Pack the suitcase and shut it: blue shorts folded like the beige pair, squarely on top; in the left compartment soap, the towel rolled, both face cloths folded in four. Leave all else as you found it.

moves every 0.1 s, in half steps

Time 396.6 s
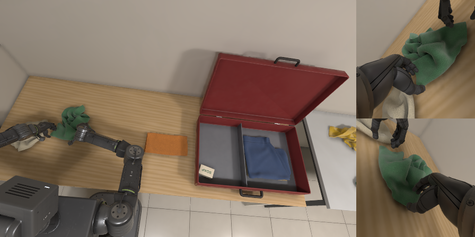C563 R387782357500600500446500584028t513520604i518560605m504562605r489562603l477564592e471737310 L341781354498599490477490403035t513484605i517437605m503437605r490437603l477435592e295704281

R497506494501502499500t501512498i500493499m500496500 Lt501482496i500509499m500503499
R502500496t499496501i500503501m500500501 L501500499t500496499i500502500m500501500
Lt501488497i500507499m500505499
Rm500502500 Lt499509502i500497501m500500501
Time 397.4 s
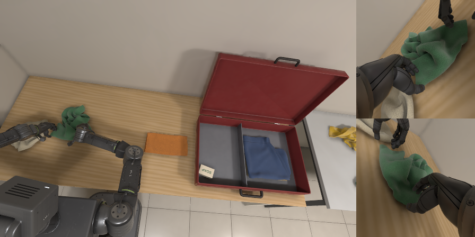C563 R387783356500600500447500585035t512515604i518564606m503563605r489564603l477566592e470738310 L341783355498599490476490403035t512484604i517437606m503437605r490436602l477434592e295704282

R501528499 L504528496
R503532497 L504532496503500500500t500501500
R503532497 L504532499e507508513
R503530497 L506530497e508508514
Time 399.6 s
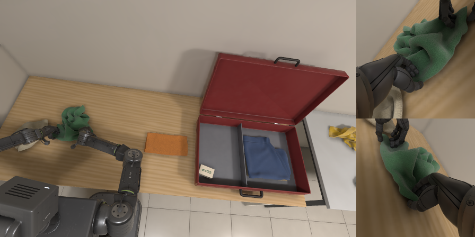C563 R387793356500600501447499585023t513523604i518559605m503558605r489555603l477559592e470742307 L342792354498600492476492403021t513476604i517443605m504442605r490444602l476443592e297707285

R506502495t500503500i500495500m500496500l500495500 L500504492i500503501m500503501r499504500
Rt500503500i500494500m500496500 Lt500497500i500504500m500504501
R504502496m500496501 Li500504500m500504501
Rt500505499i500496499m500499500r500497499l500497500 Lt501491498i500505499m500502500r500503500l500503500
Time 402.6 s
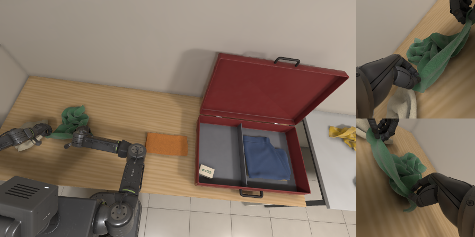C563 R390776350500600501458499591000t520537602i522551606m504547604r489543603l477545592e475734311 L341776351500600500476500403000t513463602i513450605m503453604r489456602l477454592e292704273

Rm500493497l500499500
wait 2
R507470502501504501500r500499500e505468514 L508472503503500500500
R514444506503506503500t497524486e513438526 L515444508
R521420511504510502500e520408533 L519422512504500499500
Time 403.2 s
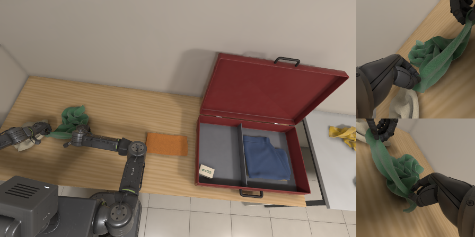C563 R391771351499600502460498592000t520537602i522551606m503547604r489542603l477544592e476730313 L342771352500600501476501403000t514463602i514450605m503453604r489456602l477454592e292703273

R524416511504510502500e520400531 L524414514506500500500
R524412511504510502500i494479491e516394526 L524412514507500499500
R524412511504510502500e518394519 L524412514507500499500
R524412511506510503500e518388513 L524412514506500497500
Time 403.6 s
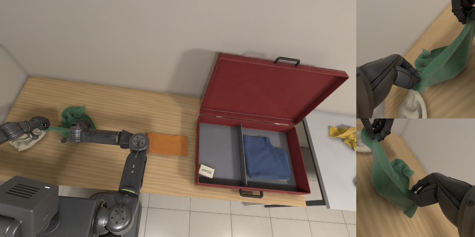C563 R395757354498600504466495594000t519538602i521551606m503547604r489542603l477544592e479714318 L345757355501600505476505403000t514463602i514450605m503452604r489456602l477454592e291701273

R526412511507510502500e515386508 L525414515506500497500e501490510
R529414511507510502500m501493497e514386501 L529416517507500499500e508480517
R533416513506510500500e519390494 L533416516507500499500e512474525
R540420514507508502500e526400487 L540418517507500499500
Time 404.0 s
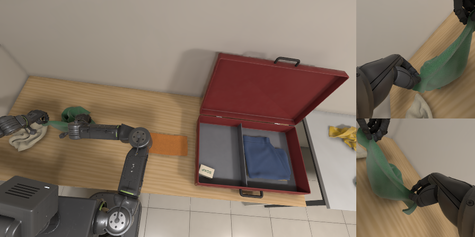C563 R399744356498600509471491595000t519538602i521551606m504546605r489542603l477544592e482696318 L350744358502600508477508403000t514463602i514450605m503452604r489456602l477454592e292698275

R547422516507508502500e533418483 L547422516509500498500
R556424516510508502500e541422476 L554424518511498498500
R559426517510508502500e544432473 L560428518511498498500
R563428518511506503500e548444472 L564430520511498498500
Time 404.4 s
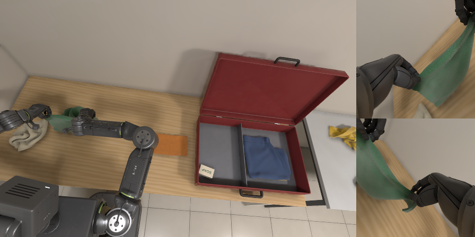C563 R408732359497599514475486596000t519538602i521551606m504547605r489542603l477544592e488682315 L358732361503599513477514404000t514463602i514450605m503452604r489456602l477454592e295694281

R566428518511506503500l500499500 L564430520511498498500
R566430518511506503500 L566430521511498498500
R567432517511508500500 L566430521514500498500
R567430517511508500500 L567430520513500499500
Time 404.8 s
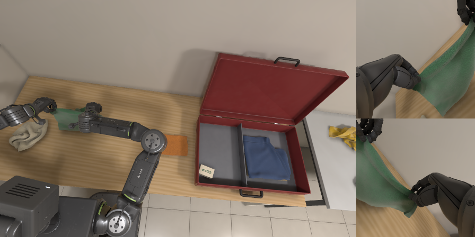C563 R418721362496598520479479595000t519538602i521551606m504547605r489542603l477543592e497676310 L369721365504598520478520404000t514463602i514450605m503452604r489456602l477454592e300689289

R567432517511508500500 L567430520514500498500
R567430520511508503500 L566430518511498498500
R567430520511506503500 L567430520513498496500
R566430518513506502500e544482465 L567430520511498498500e545458543
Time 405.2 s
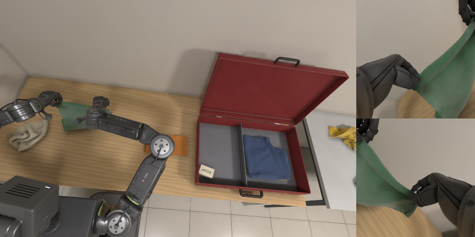C563 R429709366496596527483473595000t519538602i521552606m504547605r489542603l477543592e505674305 L379710369505596526480527406000t514463602i514450605m503452604r489456602l477454592e306684296

R567430517513508502500e542484466 L567430520513498496500
R567430517513508502500e535482467 L566430518511498498500
R567432517511508503500e537488469 L564430520511500498500
R566430518513508502500e534488469 L566430518511500498500
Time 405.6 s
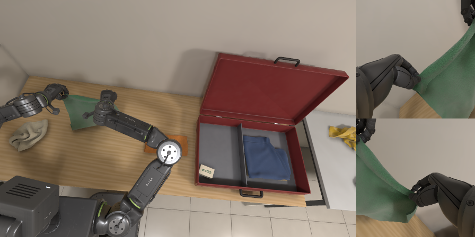C563 R439698369496594533487467593000t519538602i521552606m504547605r489542603l477543592e512671299 L390698372507595532481532407000t514463602i514450605m503452604r489456602l477454592e314677302

R562434517513506502500 L563434518513500496500
R543452512 L546452512
R525474504 Ll500501500
hold
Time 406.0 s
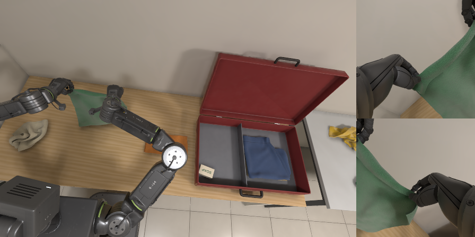C563 R446691372496593537489462592000t519538602i521552606m504547605r489542603l477543592e516670295 L397691375508593536481537409000t514463602i514450605m503452604r489456602l477455592e321673306

R501496499500502500500 L499496499503500500500
hold
hold
hold
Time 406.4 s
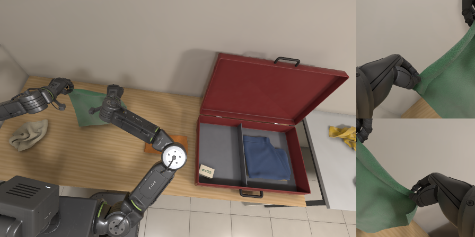C563 R446691372496593537490463592000t519538602i521552606m504547605r489542603l477543592e516670295 L397691375508593537481538409000t514463602i514450605m503452604r489456602l477455592e321673306

hold
hold
R497498497
hold
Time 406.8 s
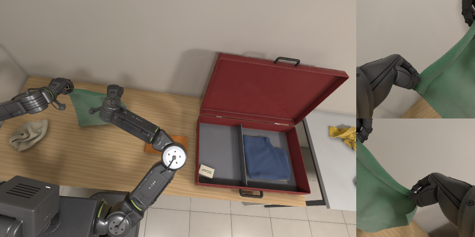C563 R446691372496593537490463592000t519538602i521552606m504547605r489542603l477543592e516670295 L397691375508593537481538409000t514463602i514450605m503452604r489456602l477455592e321673306

hold
hold
hold
hold
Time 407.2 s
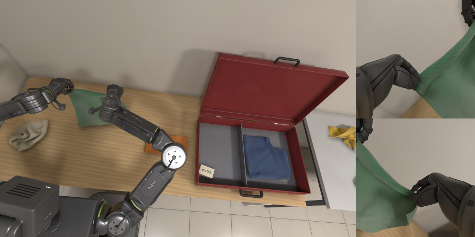C563 R446691372496593537490463592000t519538602i521552606m504547605r489542603l477543592e516670296 L397691375508593537481538409000t514463602i514450605m503452604r489456602l477455592e321673306

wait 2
R500490497e500492500 L500490497e501492501
R500476497e500478500 L500476497e501476501
R500456497e500460500 L500456497e501460501
R502440496e499448501 L499440496e504448502
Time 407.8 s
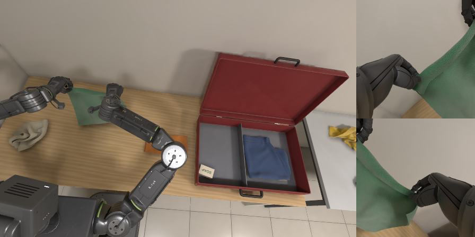C563 R446688372496593537490463592000t519538602i521552606m504547605r489542603l477543592e516667295 L397688375508593537481538409000t514463602i514450605m503452604r489456602l477455592e321670306

R502432496e497442500 L499432496e504442502
R500436497e499444501 L500436497e504444502
R500440497e499446501 L500440497e504444502
R500446497e499448501 L500444497e503448503
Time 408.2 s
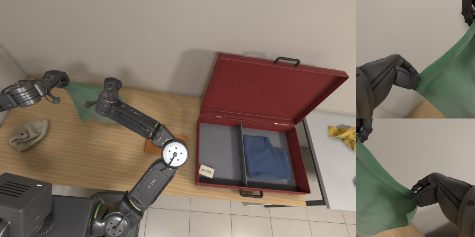C563 R446678372496593537490463592000t519538602i521552606m504547605r489542603l477543592e516657295 L397678375508593537481538409000t514463602i514450605m503452604r489456602l477455592e321660306

R500446497e499448501 L500446497e503448503
R500446497e499448501 L500446497e503448503
R500448497e500448503 L500448497e503448503
R500458497e501452504 L500458497e500450503
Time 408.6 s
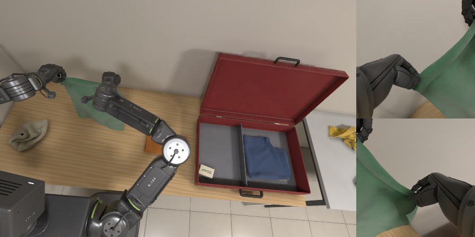C563 R446669372496593537490463592000t519538602i521552606m504547605r489542603l477543592e516649295 L397669375508593537481538409000t514463602i514450605m503452604r489456602l477455592e321652306

R500474497e501470504 L500474497
Re500484503
hold
hold
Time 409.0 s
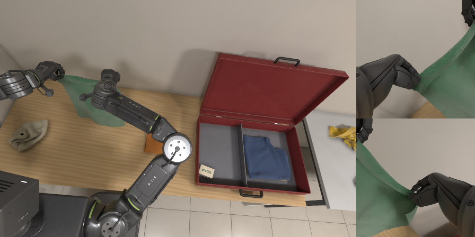C563 R446666372496593537490463592000t519538602i521552606m504547605r489542603l477543592e516645295 L397666375508593537481538409000t514463602i514450605m503452604r489456602l477455592e321647306

hold
hold
hold
hold
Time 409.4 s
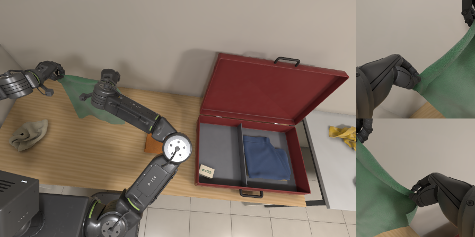C563 R446666372496593537490463592000t519538602i521552606m504547605r489542603l477543592e516644295 L397666375508593537481538409000t514463602i514450605m503452604r489456602l477455592e321647306

hold
hold
hold
hold
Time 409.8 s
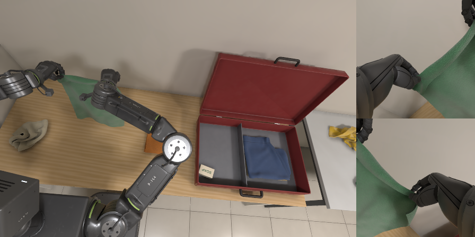C563 R446666372496593537490463592000t519538602i521552606m504547605r489542603l477543592e516644295 L397666375508593537481538409000t514463602i514450605m503452604r489456602l477455592e321647306

hold
hold
hold
hold
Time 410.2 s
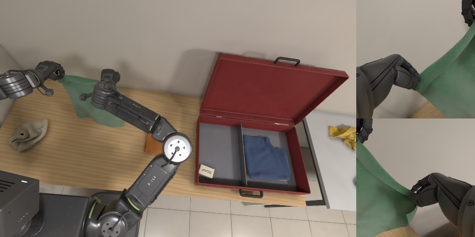C563 R446666372496593537490463592000t519538602i521552606m504547605r489542603l477543592e516644295 L397666375508593537481538409000t514463602i514450605m503452604r489456602l477455592e321647306

hold
hold
hold
hold
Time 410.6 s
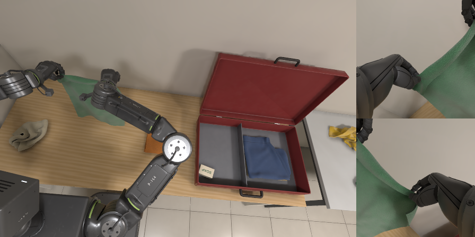C563 R446666372496593537490463592000t519538602i521552606m504547605r489542603l477543592e516644295 L397666375508593537481538409000t514463602i514450605m503452604r489456602l477455592e321647306

hold
hold
hold
hold
